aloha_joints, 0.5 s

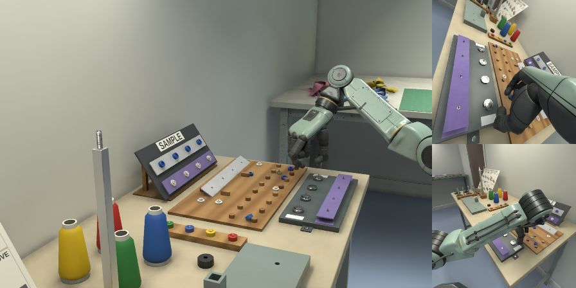R joints 30 25 95 39 -109 -66, 591 -158 847, 0 -1 -100, 61 79 0, 19, tips 22 29 129, 23 82 131, 8 52 88, -13 48 78. Torso joints 575. Camera 345 1061 1272, 38 -88 -28, -92 -39 -1
[0.532, 0.444, 1.654, 0.680, -1.911, -1.146, 0.17, 0.022, 0.029, 0.129, 0.023, 0.082, 0.131, 0.008, 0.052, 0.088, -0.013, 0.048, 0.078, 0.575]

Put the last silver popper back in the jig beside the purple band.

[0.492, 0.659, 1.277, 0.691, -1.958, -1.471, 0.16, 0.022, 0.029, 0.129, 0.023, 0.082, 0.131, 0.008, 0.052, 0.089, -0.013, 0.048, 0.079, 0.575]
